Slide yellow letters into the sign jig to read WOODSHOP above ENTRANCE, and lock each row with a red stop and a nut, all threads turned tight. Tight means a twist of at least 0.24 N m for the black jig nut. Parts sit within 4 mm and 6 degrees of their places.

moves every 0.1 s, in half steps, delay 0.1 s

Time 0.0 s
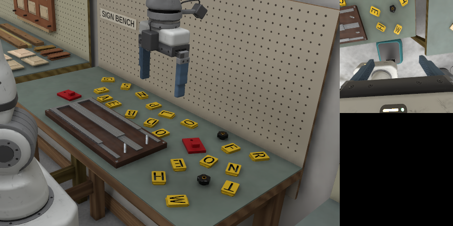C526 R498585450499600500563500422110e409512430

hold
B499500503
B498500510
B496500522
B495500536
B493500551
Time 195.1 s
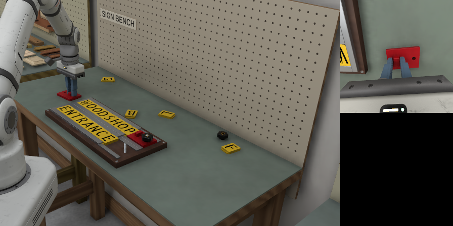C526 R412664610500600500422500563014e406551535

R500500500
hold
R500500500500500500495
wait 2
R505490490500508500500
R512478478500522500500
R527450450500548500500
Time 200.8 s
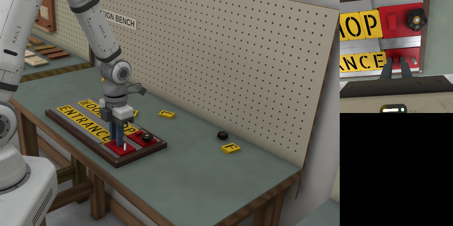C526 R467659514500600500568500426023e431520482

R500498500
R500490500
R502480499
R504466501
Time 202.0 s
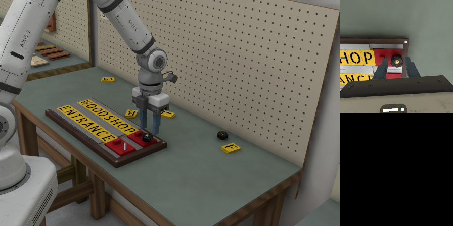C526 R494652523500600501576500435044e442526485

R629500544500484500500
R629500544500484500500
R629500544499484498500
R630504546501484498500
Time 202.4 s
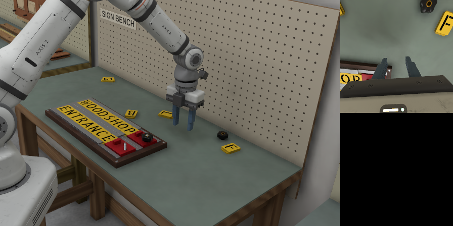C526 R520652532499600500582501443044e457538492

R625510545501484498500
R609524537501488498500
R586536529499490498500
R551534517
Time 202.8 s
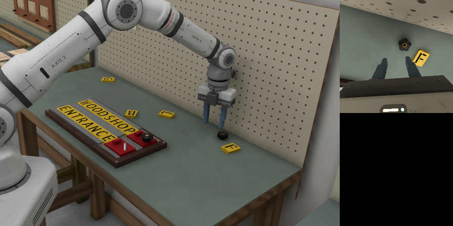C526 R545654541500600500588500452044e472556498

R523522508
R505508503
hold
hold
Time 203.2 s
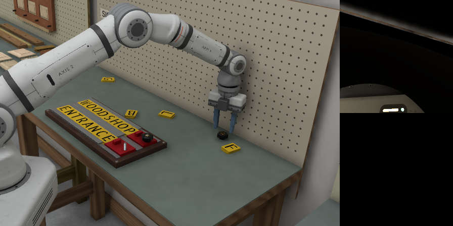C526 R552659543500600500589500454044e477565500

hold
hold
R498504499
R498512499
R498522499
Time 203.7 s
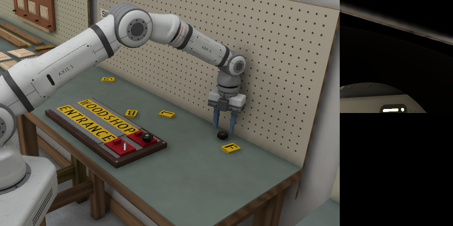C526 R552659543501600500589500454044e477565500

R499528498500498500494
R500524500
R500516500
hold
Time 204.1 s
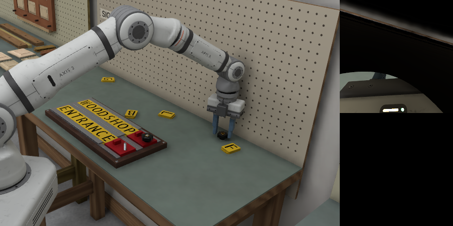C526 R551664543500600500589500455038e478567500

hold
hold
R500500500500500500489
hold
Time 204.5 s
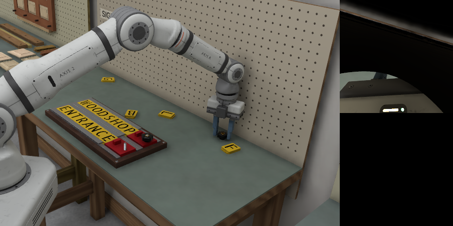C526 R551665543500600500589500455038e478567501

hold
hold
R500500500500500500493
R500500500500500500504
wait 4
R490490495500492500500
R475478486500478500500
R444450472500452500500
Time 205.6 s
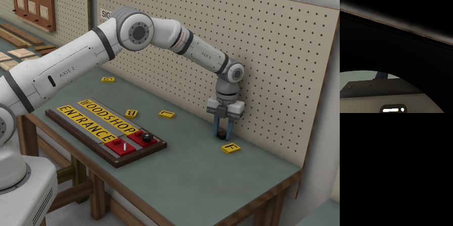C526 R551665543500600500590500457034e477566500

R416432460500428500500
R396430451500410500500
R386448445498402501500
R386472445498400501500
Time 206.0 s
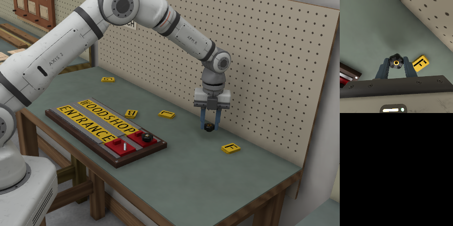C526 R536653536501600501600499500034e467548494

R384488446498400501500
R384498446498400501500
R386500445498400501500
R386500445498400501500
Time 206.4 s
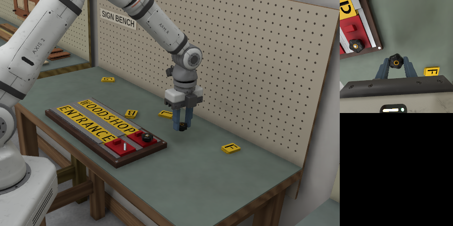C526 R513650525500600501577499564034e452532487

R386500445498400501500
R386500445498398501500
R391500446498402501500
R406502454500416500500
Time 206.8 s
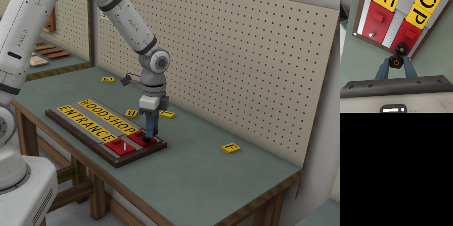C526 R490650514500600500518500598034e438522480

R425504463500434500500
R457506479500460500500
R481506491498482501500
hold
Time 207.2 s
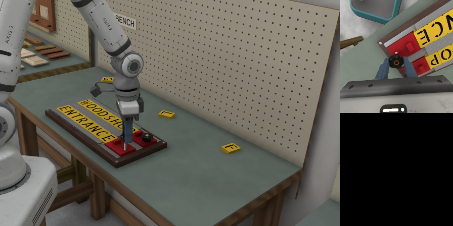C526 R475651506500600500471500596034e428518475

hold
hold
hold
R501502502
R501506502
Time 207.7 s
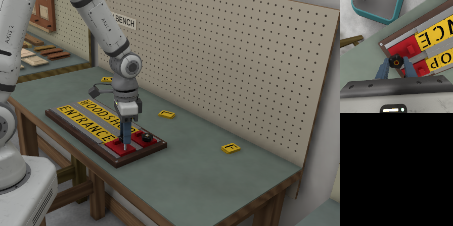C526 R474651506500600499469501595034e428518475

R501508502
R501508502
R500510500
R500512500
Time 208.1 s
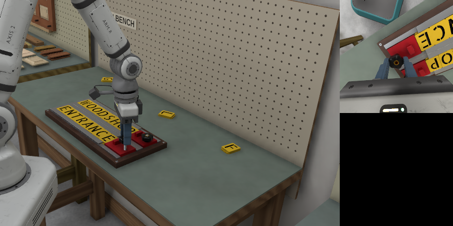C526 R474652506500600499469501595034e430518476

R500512500
R500512500
R500512500
R500510500
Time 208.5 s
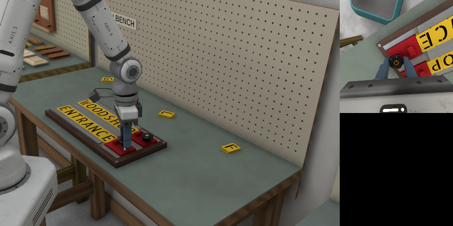C526 R474655506500600499469501595034e431519477

R500508500
hold
hold
R502504499502550499500
